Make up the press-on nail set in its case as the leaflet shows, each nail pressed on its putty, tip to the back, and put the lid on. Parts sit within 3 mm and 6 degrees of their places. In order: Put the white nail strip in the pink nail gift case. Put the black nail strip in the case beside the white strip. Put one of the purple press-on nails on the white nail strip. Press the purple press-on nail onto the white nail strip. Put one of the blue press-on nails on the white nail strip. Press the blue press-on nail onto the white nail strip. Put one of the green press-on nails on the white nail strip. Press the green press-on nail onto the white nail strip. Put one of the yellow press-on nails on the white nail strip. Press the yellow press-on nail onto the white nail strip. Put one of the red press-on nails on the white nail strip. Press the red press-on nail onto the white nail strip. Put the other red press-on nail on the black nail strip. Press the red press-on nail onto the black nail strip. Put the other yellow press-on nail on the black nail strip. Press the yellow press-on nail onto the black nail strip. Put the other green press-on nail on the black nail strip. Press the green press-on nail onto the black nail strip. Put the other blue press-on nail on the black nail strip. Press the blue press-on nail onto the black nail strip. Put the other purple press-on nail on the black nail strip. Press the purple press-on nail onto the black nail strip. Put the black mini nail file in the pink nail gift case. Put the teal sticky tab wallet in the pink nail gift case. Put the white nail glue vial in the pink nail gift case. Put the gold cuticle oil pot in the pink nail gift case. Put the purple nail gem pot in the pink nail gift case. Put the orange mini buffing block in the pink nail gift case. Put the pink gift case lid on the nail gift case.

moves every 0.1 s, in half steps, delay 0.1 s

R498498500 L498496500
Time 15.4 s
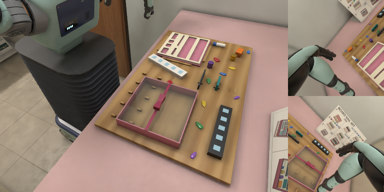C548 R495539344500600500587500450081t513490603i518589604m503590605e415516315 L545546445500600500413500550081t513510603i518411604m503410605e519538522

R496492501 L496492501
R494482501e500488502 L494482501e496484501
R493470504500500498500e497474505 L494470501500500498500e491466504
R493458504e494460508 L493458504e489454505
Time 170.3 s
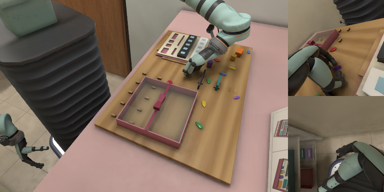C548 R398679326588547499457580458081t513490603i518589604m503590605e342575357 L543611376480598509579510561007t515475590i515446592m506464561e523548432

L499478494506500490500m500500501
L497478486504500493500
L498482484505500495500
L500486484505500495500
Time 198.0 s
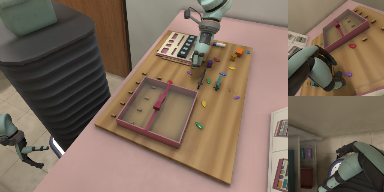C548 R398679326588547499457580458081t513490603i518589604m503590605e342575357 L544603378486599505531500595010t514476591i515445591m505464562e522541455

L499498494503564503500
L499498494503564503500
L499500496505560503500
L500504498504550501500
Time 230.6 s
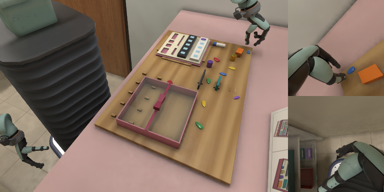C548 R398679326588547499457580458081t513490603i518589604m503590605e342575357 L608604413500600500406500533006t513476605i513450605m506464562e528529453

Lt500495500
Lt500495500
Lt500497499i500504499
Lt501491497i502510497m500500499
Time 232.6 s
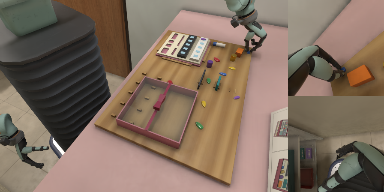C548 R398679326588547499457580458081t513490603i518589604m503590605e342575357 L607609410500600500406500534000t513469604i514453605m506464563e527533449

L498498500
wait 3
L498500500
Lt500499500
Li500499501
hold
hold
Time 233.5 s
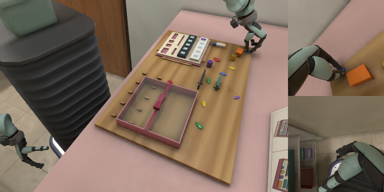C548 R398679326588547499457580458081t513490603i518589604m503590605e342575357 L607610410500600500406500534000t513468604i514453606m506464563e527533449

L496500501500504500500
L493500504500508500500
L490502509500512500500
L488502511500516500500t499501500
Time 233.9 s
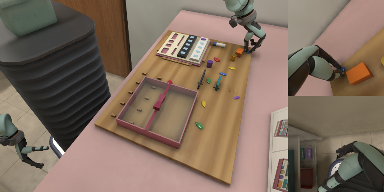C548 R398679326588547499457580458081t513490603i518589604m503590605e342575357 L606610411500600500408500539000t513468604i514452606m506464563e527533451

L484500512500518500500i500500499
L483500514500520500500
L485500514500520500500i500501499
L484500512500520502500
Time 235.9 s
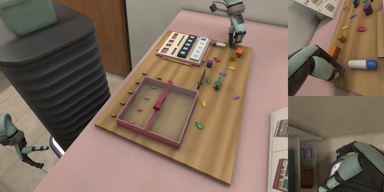C548 R398679326588547499457580458081t513490603i518589604m503590605e342575357 L592610420500600499467501594000t513465603i514455604m506462554e521540458

L490500484500524500500t501494498i501506498
L492500481500524500500m500500499
L494500481502522500500t501495498i501504498
L491500479502522501500t501496499i501503499
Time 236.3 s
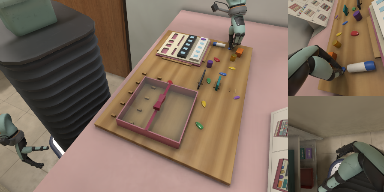C548 R398679326588547499457580458081t513490603i518589604m503590605e342575357 L590610416500600500485500599000t513465603i514456604m506463554e523540453

L489500480500520502500i500503499
L489500480500518500500i500504499
L485500481500516500500
L484500483500512500500i501503499
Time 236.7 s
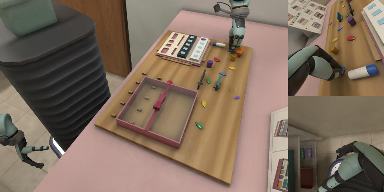C548 R398679326588547499457580458081t513490603i518589604m503590605e342575357 L589610412500600500497500600000t513466604i514456604m506463554e524541448

L482500484500508500500t500498499i500501499m500500501e497498513
L478500485t500499500i500500499m500500502e495496524
L476502487500500500500t501500500i499499500m500500503
L477500489500496500500t501497499i500502500
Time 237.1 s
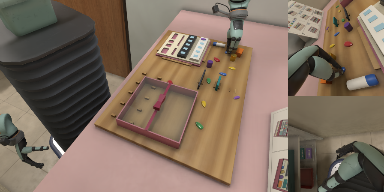C548 R398679326588547499457580458081t513490603i518589604m503590605e342575357 L584610409500600500500500600000t512465604i514455604m506463556e523540453

L475500489500494500500t501494497i501506498m499500500
L475500491500492500500m500500498
L475500491499492502500t501494498
L478500493499492502500m500500498
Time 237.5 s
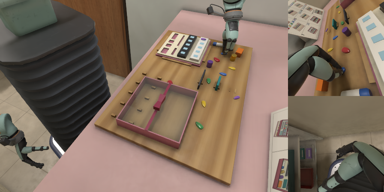C548 R398679326588547499457580458081t513490603i518589604m503590605e342575357 L580610407500600500495500600000t512466603i514456604m506463555e521539460

L482500494500494500500t501492497i501507497m500499498
L487500495500496500500t502492497
L491496498
L496490499i501507498
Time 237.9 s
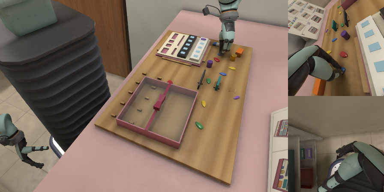C548 R398679326588547499457580458081t513490603i518589604m503590605e342575357 L577609407500600500491500600000t512465603i514456604m506462553e520538463

L501478498t501493498i501506498
L508468500t501496499i501504499
L513468501t500504501i499497501m500501506
L515474501t500504501
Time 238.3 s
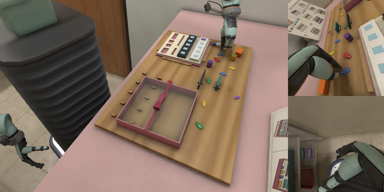C548 R398679326588547499457580458081t513490603i518589604m503590605e342575357 L580604407500600500491500600000t512466604i514455605m506463556e521536463

L510484500
hold
Lm500500502
hold
Li500499500
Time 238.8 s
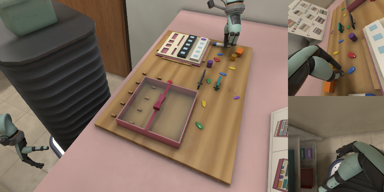C548 R398679326588547499457580458081t513490603i518589604m503590605e342575357 L581603407500600500491500600000t512468604i514453605m506463560e521535463

Lt500505502i499493502m500501502
Lt500517503i499480503
Lt500530501i498469500
Lt500534498i499468497
Lt501527496i501477496
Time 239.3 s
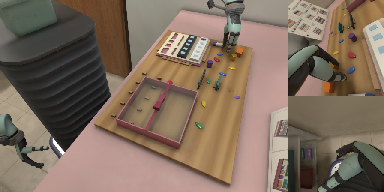C548 R398679326588547499457580458081t513490603i518589604m503590605e342575357 L581603407500600500491500600030t512489607i512429608m506464562e521535463

hold
Lt500507498
hold
hold
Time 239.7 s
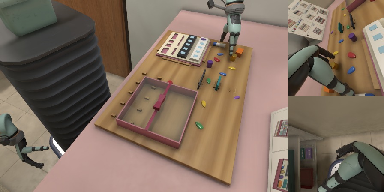C548 R398679326588547499457580458081t513490603i518589604m503590605e342575357 L581603407500600500491500600060t512511603i513412604m506464562e521535463

hold
L498502499500500508500t500492502i500502501
L498508499499500515500t501489499i500508501
L498510499500502518500t500486493i499511495
L498510499499502521500t500488488i500512491
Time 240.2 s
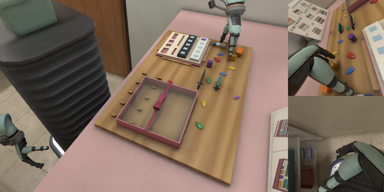C548 R398679326588547499457580458081t513490603i518589604m503590605e342575357 L580605407492600499491500600048t513502604i513418605m506464562e523537457

L498508499500500516500t500490488i500511487
L496504499500500510500t501489493i501510491
Lt501489496i501510495
L498496500t501491499i501509499
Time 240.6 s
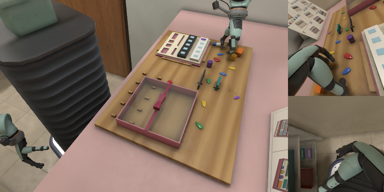C548 R398679326588547499457580458081t513490603i518589604m503590605e342575357 L580607407481598498492500600026t513487592i513433592m506464562e524539451

Lt500497499i500505499
Li500505500
Li501504500
Lt500499500
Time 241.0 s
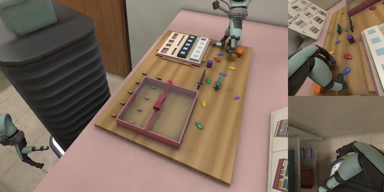C548 R398679326588547499457580458081t513490603i518589604m503590605e342575357 L580607407481598499492500600017t514482590i514442592m506464562e524539451

Lt500497500i500502500
Lt501496500
Lt500499499i500502499
Lt501496499i501506498m500499499
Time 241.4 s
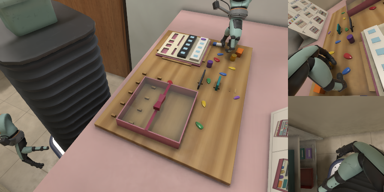C548 R398679326588547499457580458081t513490603i518589604m503590605e342575357 L580607407481598499492500600013t514479590i514444591m506464562e524539451

Lt500500501i500501500m500499501
Lt500497500i500502500m499500500
Lt500500501i499497501m499500501
hold
Lt500501500
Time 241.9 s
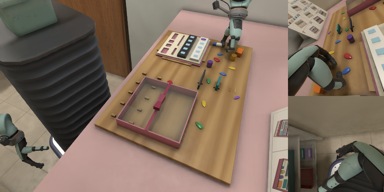C548 R398679326588547499457580458081t513490603i518589604m503590605e342575357 L580607407481598499492500600011t514477591i514445591m505463562e524539451

hold
Li500499500
hold
L496498499
L489504498502500501500
L483512498
L481516498
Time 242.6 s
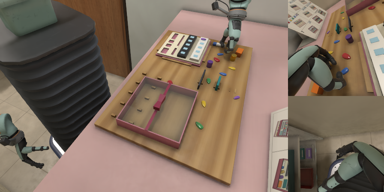C548 R398679326588547499457580458081t513490603i518589604m503590605e342575357 L578609407481598500492499600012t514478590i514443591m505463562e524540452

L485516499
L491516498
L496514499
L498510499502500500500
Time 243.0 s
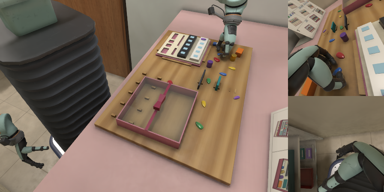C548 R398679326588547499457580458081t513490603i518589604m503590605e342575357 L576613407481598500492499600012t514478590i514443591m505463562e523542452

L498506499
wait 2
L498502500
hold
Lt500500501i499500501
hold
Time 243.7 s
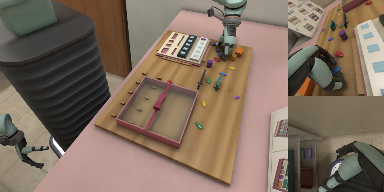C548 R398679326588547499457580458081t513490603i518589604m503590605e342575357 L576614407481598500492498600011t514478590i514444591m505463562e523542451

Li499499502
L498504500
hold
Lt500497501i500502501
Lt500495500i500505500
hold
Li500505500
Li500504501
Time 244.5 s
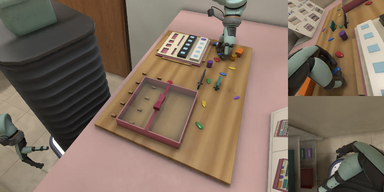C548 R398679326588547499457580458081t513490603i518589604m503590605e342575357 L576614406481598500492498600005t514473590i515448591m505464562e523542451

Li500504501
Lt500498501i500504501
Li500504500
Lt500500499i500501499
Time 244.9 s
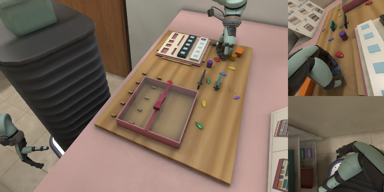C548 R398679326588547499457580458081t513490603i518589604m503590605e342575357 L576613406481598500492498600003t514472591i515451592m505464562e523542451

Lt501496497i501505497m500500498
Lt501493496i502508495m501500497
hold
L497502503t501491497m500500497
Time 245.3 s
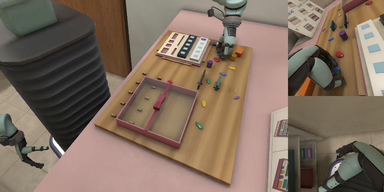C548 R398679326588547499457580458081t513490603i518589604m503590605e342575357 L576614406481598500492498600003t515473589i516451591m505463560e523542451

hold
Lm500500497
hold
hold
Li501509496m500500498
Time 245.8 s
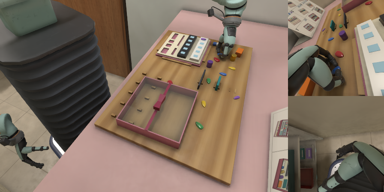C548 R398679326588547499457580458081t513490603i518589604m503590605e342575357 L576614406481598500492498600002t515472590i516451591m505463556e523542451

hold
hold
L496500501m500499498
L496498501
